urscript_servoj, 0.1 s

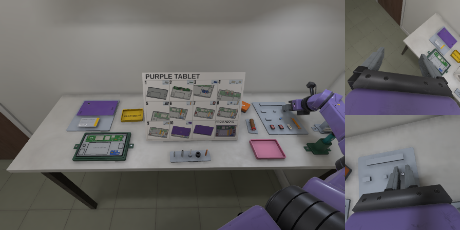R joints 152 103 28 50 86 54 -43, 405 -842 34, 59 -26 -77, -41 -91 0, 17. L joints 153 88 66 121 45 116 5, 460 410 353, 62 16 -77, 24 -97 0, 94. Torso joints 683. Base. Head -26 46. Camera 123 -35 601, 63 -30 -72, -43 -90 0
servoj([2.6594, 1.7922, 0.4852, 0.8786, 1.4983, 0.9358, -0.7556]) # right
rq_move(209) # right
servoj([2.6701, 1.5273, 1.1513, 2.1068, 0.7783, 2.0231, 0.0859]) # left
rq_move(0) # left
set_torso([0.683])
set_base([0.000, 0.000, 0.0000])
set_head([-0.4492, 0.7991])

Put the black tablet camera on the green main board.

servoj([2.6571, 1.7862, 0.4652, 0.8736, 1.5283, 0.9208, -0.7613]) # right
set_base([0.000, 0.000, 0.0006])
